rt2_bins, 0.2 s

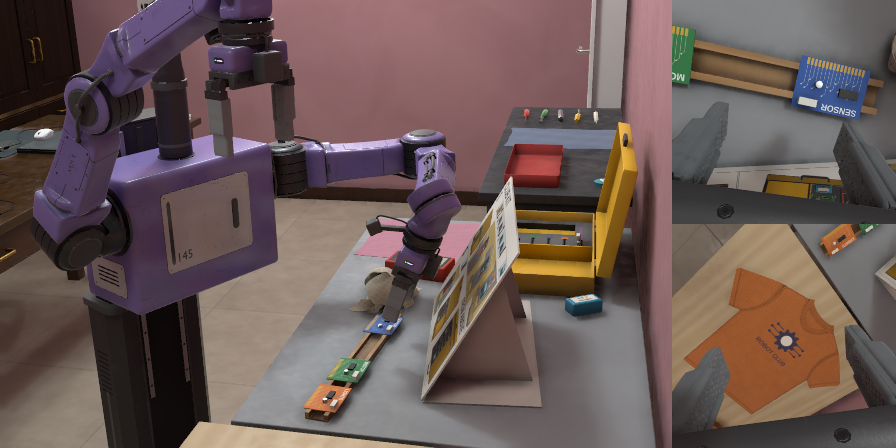R 512 -201 489, 0 0 -100, 0 100 0, 94. L 406 201 87, -32 -11 -94, -41 91 3, 86. Base. Camera 1387 -945 756, -67 67 -32, 72 69 -4

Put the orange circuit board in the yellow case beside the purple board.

0 128 128 128 128 128 128 0 140 92 124 121 143 127 21 128 128 128
